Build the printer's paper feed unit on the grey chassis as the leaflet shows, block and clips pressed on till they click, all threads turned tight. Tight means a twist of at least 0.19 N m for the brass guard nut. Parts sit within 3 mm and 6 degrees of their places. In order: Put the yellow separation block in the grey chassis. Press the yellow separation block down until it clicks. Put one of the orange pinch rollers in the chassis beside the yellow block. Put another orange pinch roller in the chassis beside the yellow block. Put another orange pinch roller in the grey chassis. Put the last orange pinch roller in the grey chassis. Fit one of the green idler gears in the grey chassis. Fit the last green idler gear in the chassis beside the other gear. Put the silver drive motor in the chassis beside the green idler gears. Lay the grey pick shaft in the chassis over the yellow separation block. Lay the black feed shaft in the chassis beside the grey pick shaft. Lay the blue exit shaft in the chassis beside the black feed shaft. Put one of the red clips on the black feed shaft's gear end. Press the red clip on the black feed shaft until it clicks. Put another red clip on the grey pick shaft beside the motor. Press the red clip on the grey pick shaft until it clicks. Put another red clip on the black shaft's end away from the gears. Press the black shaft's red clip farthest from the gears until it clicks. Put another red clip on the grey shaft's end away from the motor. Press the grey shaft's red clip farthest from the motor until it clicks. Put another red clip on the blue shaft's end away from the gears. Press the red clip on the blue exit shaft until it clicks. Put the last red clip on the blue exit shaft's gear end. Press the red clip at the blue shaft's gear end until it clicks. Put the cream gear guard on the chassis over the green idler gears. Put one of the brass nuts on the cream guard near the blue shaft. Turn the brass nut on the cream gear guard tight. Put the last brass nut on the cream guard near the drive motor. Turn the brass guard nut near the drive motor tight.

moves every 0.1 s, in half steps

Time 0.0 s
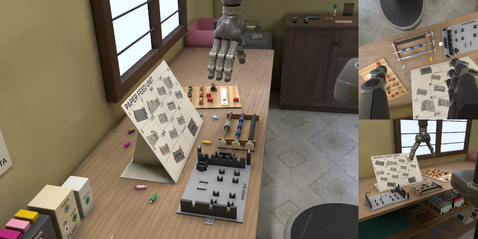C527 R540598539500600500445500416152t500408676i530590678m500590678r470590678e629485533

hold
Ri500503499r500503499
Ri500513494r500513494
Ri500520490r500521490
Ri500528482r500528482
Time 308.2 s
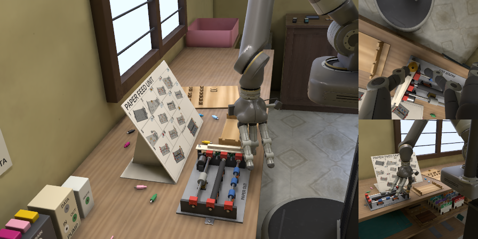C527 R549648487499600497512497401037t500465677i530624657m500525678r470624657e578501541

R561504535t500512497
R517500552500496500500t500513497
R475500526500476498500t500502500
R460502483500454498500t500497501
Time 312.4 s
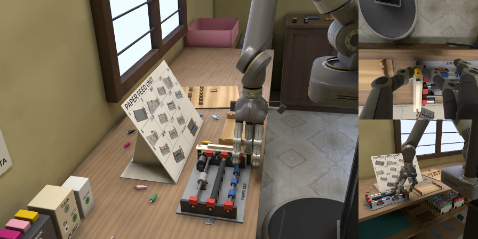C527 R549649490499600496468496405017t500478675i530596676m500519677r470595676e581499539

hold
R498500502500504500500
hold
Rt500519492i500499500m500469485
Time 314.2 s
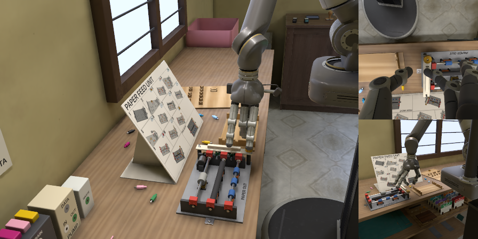C527 R547638501498600496466496406027t500474675i530609669m500524678r470610669e592492548

R482496600t500498501i500513490r500513490
R480496600502498500500i500511491
R478494600r500504496
R478494600502500498500i500504496e514504547
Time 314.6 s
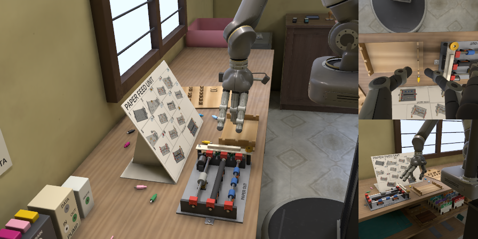C527 R543637521498600496467496406030t500472676i530621660m500525678r470622660e597491558

R478496600502500498500r500503497
R476498597r500503497
R477496595502498500500r500503497
R476496599i500501500r500503497
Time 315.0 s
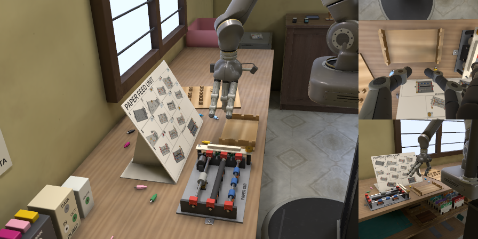C527 R537636546499600497468497405030t500472676i530624657m500526678r470620661e600492568

R474498599502496500500
R472500597502492500500r500503497
R470500596502490500500
R469502596502490498500
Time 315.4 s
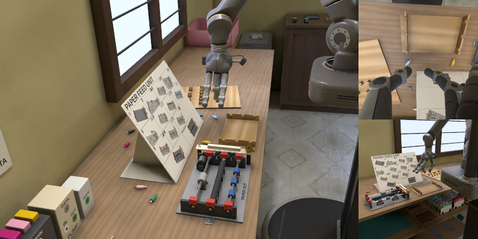C527 R531636568499600497473497404030t500472676i530625657m500526678r470619662e600496578

R469502596504488499500r500503497
R468502596504488501500r500503497
R469502594502488500500r500503497
R469504596502488500500
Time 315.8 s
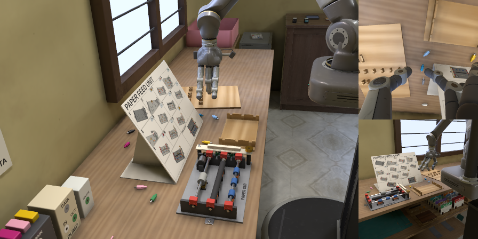C527 R524636589500600498482498402030t500472676i530625657m500526678r470616664e599503588

R465504595502488500500r500505496
R461506593502490500500r500506495
R452510585502492502500
R439516576502494502500r500505496
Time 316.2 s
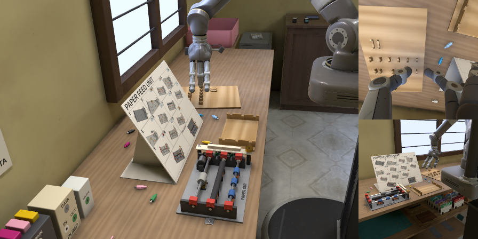C527 R517638608500600499490499401030t500472676i530625657m500526678r470618663e595512597

R431520569r500505496e456564531
R426522564r500505496e449570525
R422522561r500503497e444574516
R422524559e442580508
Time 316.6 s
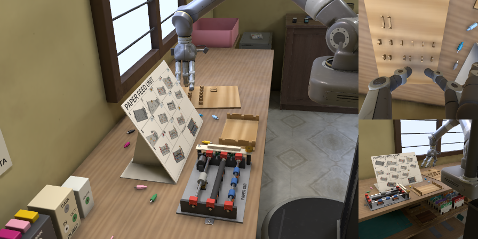C527 R499643625500600498492499400030t500472676i530625657m500526678r470623659e583528603

R429524556e445580502
R434522551e445582498
R448522541
R465528526
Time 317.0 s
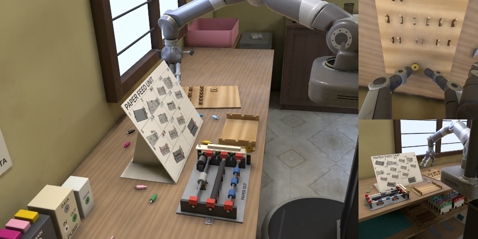C527 R486647636500600498492498400030t500472676i530625657m500526678r470624657e572547603

R481520513
R493508505
hold
R500498498502500500500
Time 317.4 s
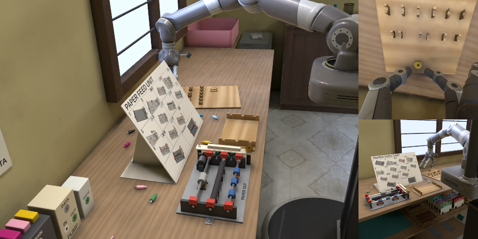C527 R482651638500600499491499400030t500472676i530625657m500526678r470624657e569551602

hold
R500500500
hold
R500502500t500499500m500502501
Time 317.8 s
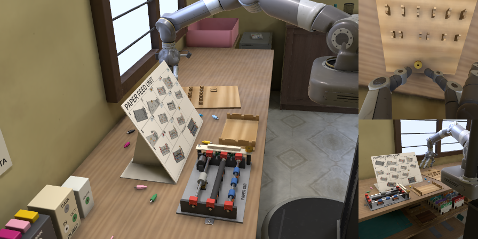C527 R482651638500600500491500400030t500472676i530625657m500526678r470624657e569551602

R500512500
R500524500
R500534500m500501500
R500538500
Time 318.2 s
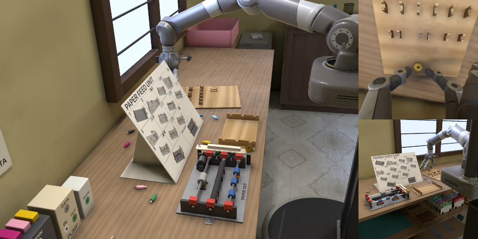C527 R482656638500600500491500400033t500471676i530625657m500527679r470624657e569554603

R500532500
R500520500
R500510498
hold
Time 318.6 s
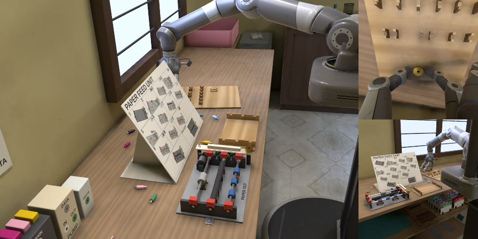C527 R482661638500600500491500400033t500471676i530625657m500528678r470624657e568557603

hold
hold
Rt500506500m500494500
hold
hold
